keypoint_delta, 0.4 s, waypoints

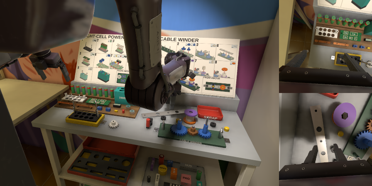R 146 392 703, 0 100 0, 15 0 -99, 46. L -381 273 730, 7 94 34, 98 0 -19, 110. Base. Camera 457, 0 43 90, 100 -1 0

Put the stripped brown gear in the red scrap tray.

R562494372524499499479499500 L500500499 B500500500
